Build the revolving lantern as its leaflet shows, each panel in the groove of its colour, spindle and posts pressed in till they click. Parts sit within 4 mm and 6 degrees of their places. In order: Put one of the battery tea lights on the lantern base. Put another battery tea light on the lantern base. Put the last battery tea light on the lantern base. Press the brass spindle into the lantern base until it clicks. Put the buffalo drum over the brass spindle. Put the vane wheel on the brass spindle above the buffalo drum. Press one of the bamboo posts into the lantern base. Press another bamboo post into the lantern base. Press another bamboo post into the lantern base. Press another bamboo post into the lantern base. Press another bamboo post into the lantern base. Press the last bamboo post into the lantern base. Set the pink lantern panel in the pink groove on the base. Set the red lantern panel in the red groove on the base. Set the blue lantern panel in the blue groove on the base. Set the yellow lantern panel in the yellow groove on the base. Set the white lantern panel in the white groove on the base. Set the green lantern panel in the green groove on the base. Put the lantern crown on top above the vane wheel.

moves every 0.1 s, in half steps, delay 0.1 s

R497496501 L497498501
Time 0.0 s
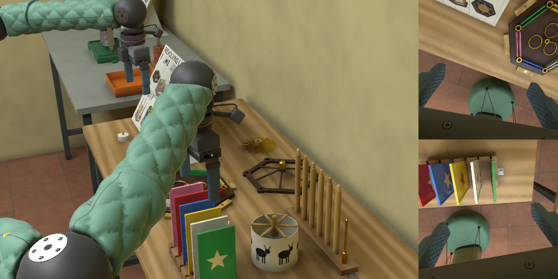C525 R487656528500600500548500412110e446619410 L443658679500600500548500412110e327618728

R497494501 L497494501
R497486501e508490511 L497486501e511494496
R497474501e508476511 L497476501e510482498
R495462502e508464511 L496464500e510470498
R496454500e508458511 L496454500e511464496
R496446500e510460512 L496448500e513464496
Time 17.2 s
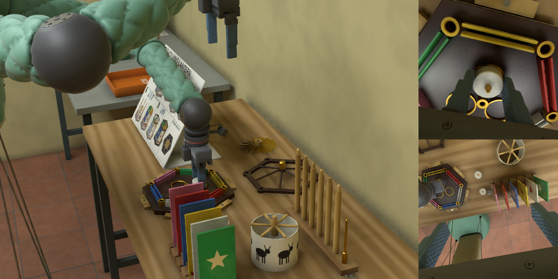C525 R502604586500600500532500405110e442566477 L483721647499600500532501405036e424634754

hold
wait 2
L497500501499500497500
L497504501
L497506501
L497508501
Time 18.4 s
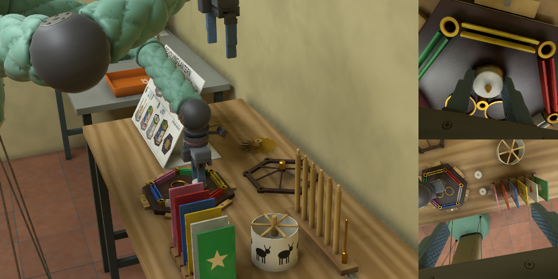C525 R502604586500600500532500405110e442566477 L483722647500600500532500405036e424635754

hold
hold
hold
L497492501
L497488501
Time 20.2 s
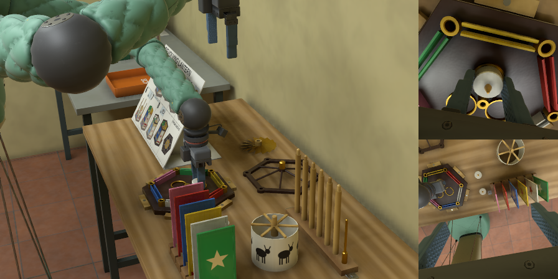C525 R502604586500600500532500405110e442566477 L483722647500600500532500405036e424634754

hold
hold
R494512505500500500460 L497496501500500500514
R495532509500502500460 L497494501
R493562515500502500460 L497482501
R492584518500504500460 L497464501
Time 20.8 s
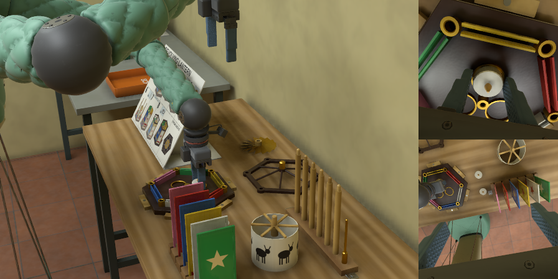C525 R502607587500600500532500405104e442567477 L483722647500600500532500405050e424634754

R492602520500504500474e519524514 L497436503
R491606522501504498500e519524514 L495416509
R489606522501504498500e521530515 L483408528
R489608522501504498500e522530517 L474410550
R489608522500504500500 L465422571
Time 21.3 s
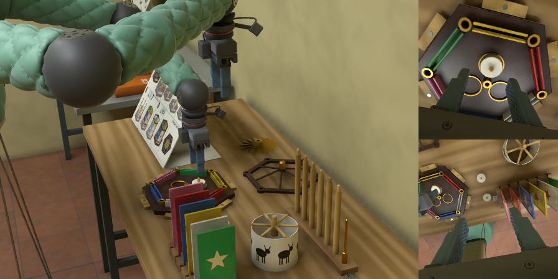C525 R501633592500600500529500404056e445574479 L482706650500600500532500405050e424626760

R492608520500504500500 L458436581
R493610517 L456444589
R494610513501502498500e524534522 L455452591
R495610511501502498500e526534525 L452458592
R495608511501502498500e525532527 L452458592
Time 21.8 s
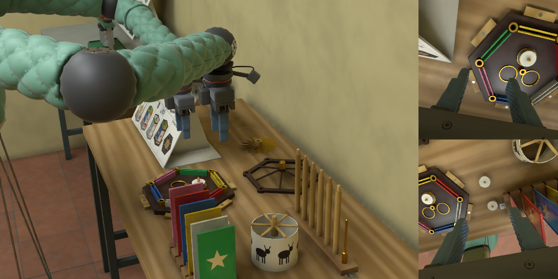C525 R499663596500600500526500403056e450582483 L472690670500600500532500405050e412616780

R495610509500502500500 L452458594
R496612507500502500500 L454456595
R496612505 L452458592
R496610505e525546533 L454456595
R497600501e525536533 L454456595
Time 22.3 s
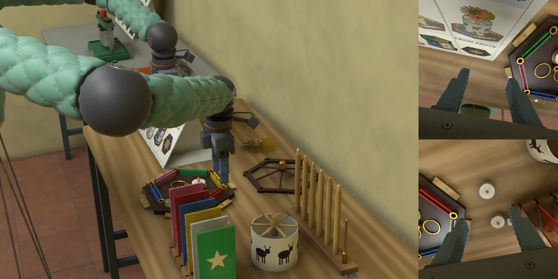C525 R498692598500600500524500403056e455592488 L461679694500600500532500405050e393608800

R497584503 L453458590
R497564501 L452458592
R497536501 L455456591
R498514499 L456460587e415468543
R498502499 L459464579
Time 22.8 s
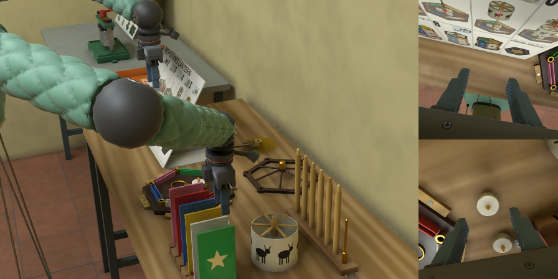C525 R498713599500600500524500403056e458599493 L449669718500600500532500405050e369600815

L469470559
L479480540
L490490518
hold
L498498499
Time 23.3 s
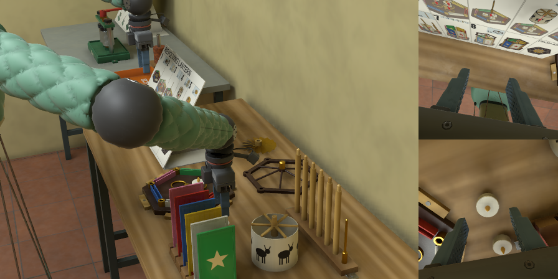C525 R498713599500600500524500403056e458599494 L442662731500600500532500405050e354595821

hold
hold
hold
R496496501 L496498499
R494494500
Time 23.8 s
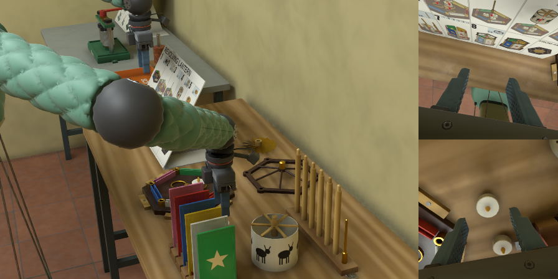C525 R498713599500600500524500403056e458599494 L442662731500600500532500405050e354595821

hold
L498498499
hold
hold
R499512502
R501530503500502500500
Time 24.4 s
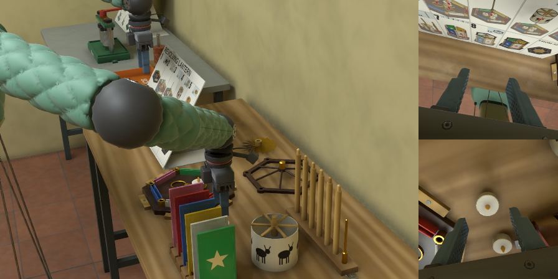C525 R498713599500600500524500403056e458600494 L442663731500600500532500405050e354595821

R499546502
R500550500
R498540499
R498526499
R498510499
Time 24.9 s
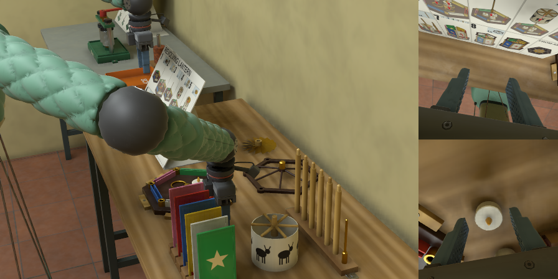C525 R498724599500600500523500403056e460604497 L442663731500600500532500405050e354595821

hold
hold
R498498499501500498460
R498498499501500498460
R498498499500500500460
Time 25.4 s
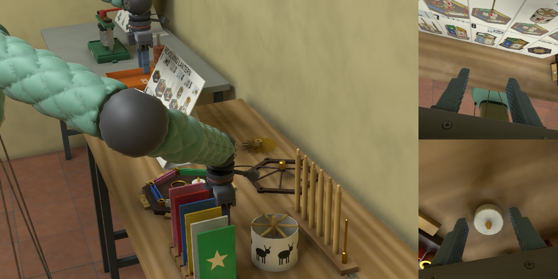C525 R498725599500600500523500403056e460605497 L442663731500600500532500405050e354595821

hold
R498496499500500500463
hold
R497494501
R497482501
R497466503
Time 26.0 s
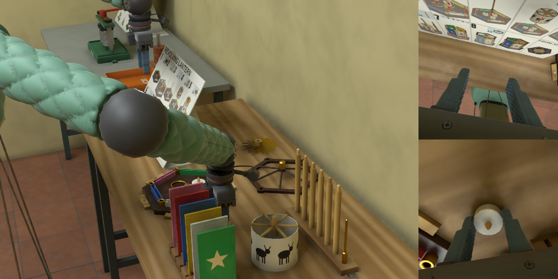C525 R498725599500600500523500403036e460605497 L442663731500600500532500405050e354595821

R490448513500502500500e508480507
R480436531500506500500
R463444558500512500500
R453460577500516500500
R447474590500516500500
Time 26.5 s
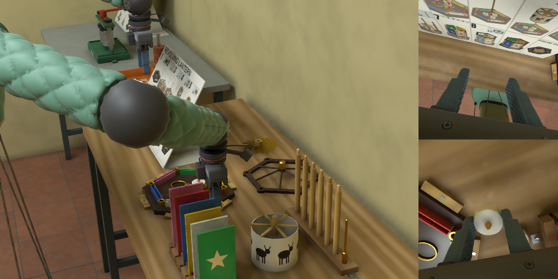C525 R493713607501600500518500402036e461601497 L442662731500600500532500405050e354595821

R444484592499518502500e544514568
R444488592500518500500e545514577
R444488592500518500500
R445488588502518501500
R443490589502518501500
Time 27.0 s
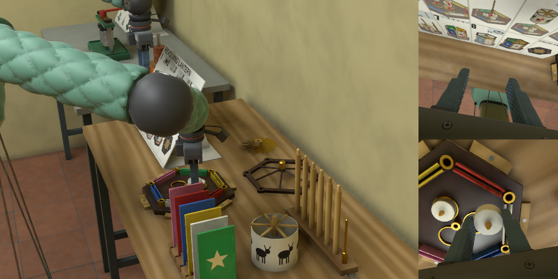C525 R480709631500600500502500400036e470604513 L442663731500600500532500405050e354595821

R449500585500516500500
R453514576500514500500e530530585
R469530551500510500500
R481538528
R491534510502502501500
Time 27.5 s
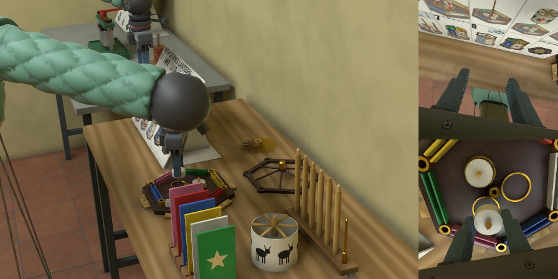C525 R469713649500600499489499401036e478611531 L442663731500600500532500405050e354595821

R496524501 L497496495
R499510496
hold
hold
hold
hold
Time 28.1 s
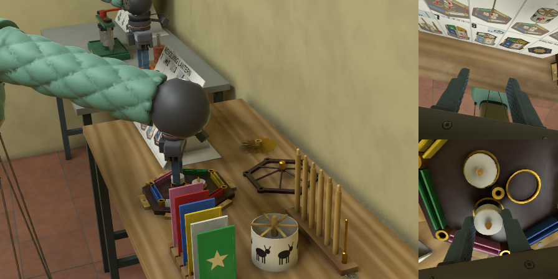C525 R468718650500600500489500401036e478614533 L442663731500600500532500405050e354595821

hold
R501498498
R501500496
hold
hold
hold
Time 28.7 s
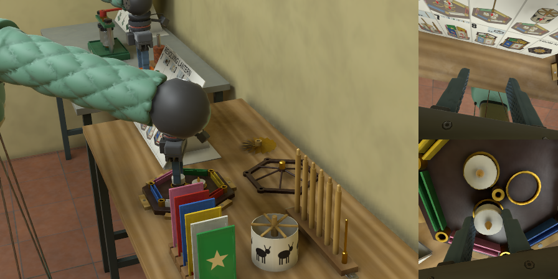C525 R469718650500600500489500401036e477614533 L442663731500600500532500405050e354595821

R498500499
R498502499499500497500
R499506497
R499508497
R499510497
R499510497
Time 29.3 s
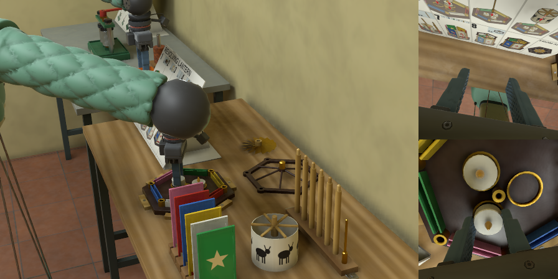C525 R469720650501600500489500401036e478616534 L442663731500600500532500405050e354595821

R499510497
R499506497
R499498497
hold
hold
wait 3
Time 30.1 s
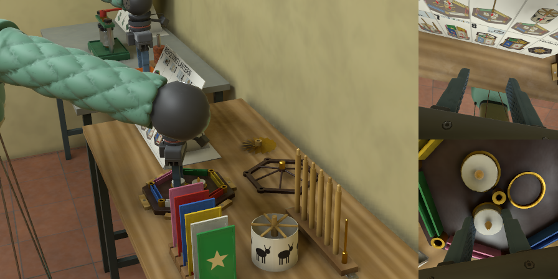C525 R469721650501600500489500401036e477616534 L442663731500600500532500405050e354595821

R499498497500500500514
hold
hold
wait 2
R498486499
R498470499
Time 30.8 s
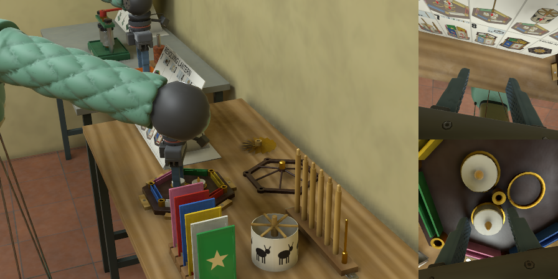C525 R469721650501600500489500401050e477616534 L442663731500600500532500405050e354595821

R500448494500504500500
R501430484500506500500
R503430463500516500500
R506448441502526501506
R509472423500536500500
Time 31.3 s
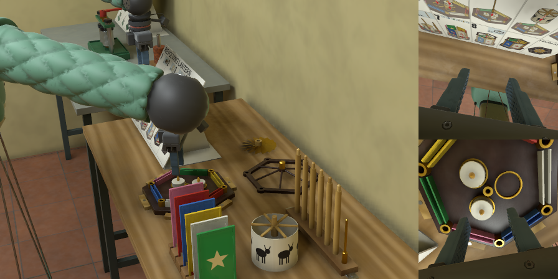C525 R469707645501600500481500402050e477610528 L442663731500600500532500405050e354595821

R512484414500540500500e466486422
R510492413500540500500e464488428
R511494411500540500500
R511494411500540500500
R511492411500540500500
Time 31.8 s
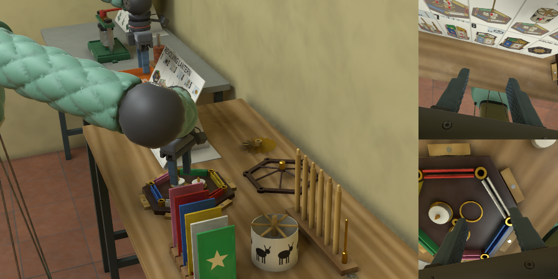C525 R473704621501600500445500416056e464606503 L442663731500600500532500405050e354595821

R511494411500542500500
R510494415500540500500
R511496418500540500500e453486441
R511502418500538500500e454486446
R510518428500534500500e463494459
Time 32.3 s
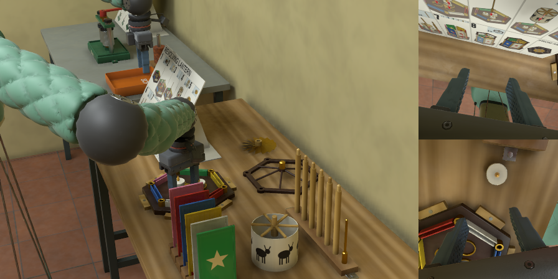C525 R476703601500600500421500439056e452603487 L442663731500600500532500405050e354595821

R505538443500526500500
R503544470500516500500
R500540485
R498524499
hold
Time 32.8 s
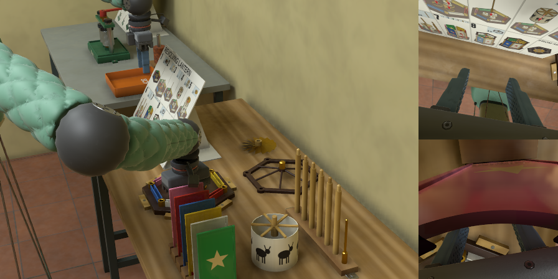C525 R477713591500600500412500452056e445604480 L442663731500600500532500405050e354596821

hold
hold
R498496499
hold
hold
R499496504
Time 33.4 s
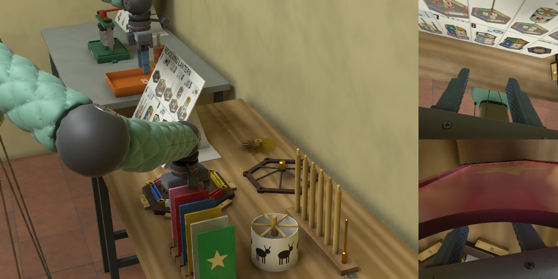C525 R477714591500600500412500452056e445605480 L442663731500600500532500405050e354596821

hold
hold
R498500499
R498514499
R496528501
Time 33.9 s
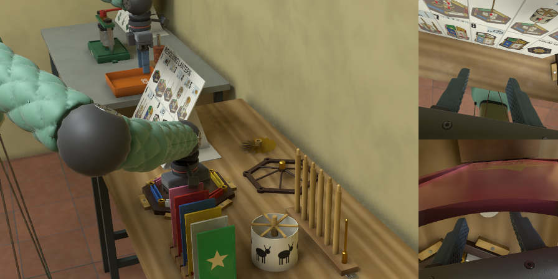C525 R477714591500600500412500452056e446605481 L442663731500600500532500405050e354596821

R496540501
R497546501
R497540501
R500524500498500499500
R498510499
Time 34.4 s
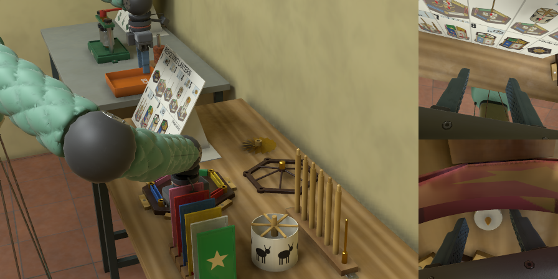C525 R477724591500600500412500452056e447609483 L442663731500600500532500405050e354596821

hold
hold
R497496501500500500460
R497498501500500500460
R498498499500500500460
R498498499500500500460
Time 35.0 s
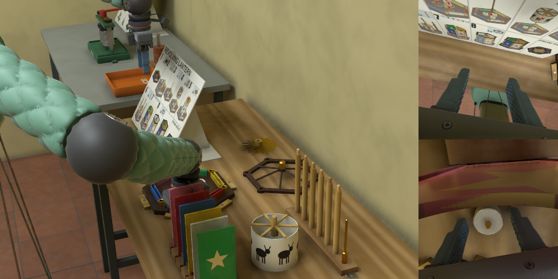C525 R477725591500600499412500452050e448610484 L442663731500600500532500405050e354596821

R498496499500500500490
R497496501500500500490
R497488501500500500490
R497472501e507488504
R497454516501502498500
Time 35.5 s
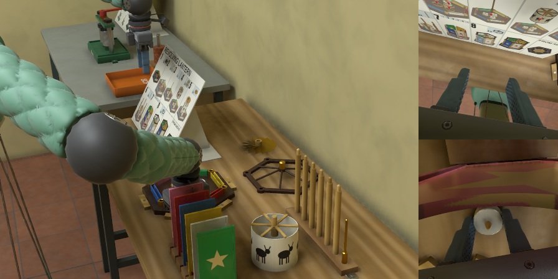C525 R477723591500600500412500452036e448609484 L442663731500600500532500405050e354596821

R494440540500508500500
R491444568500516500500
R491458596500522500500
R489474610500524500500e567520586
R489478614500524500500e569520595
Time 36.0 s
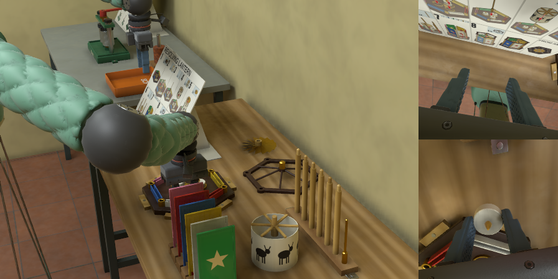C525 R475712610500600500406500466036e457610495 L442663731500600500532500405050e354596821

R489484610500524500500
R488492612500524500500
R489508589501520498500
R492528560501514498500
R495540528
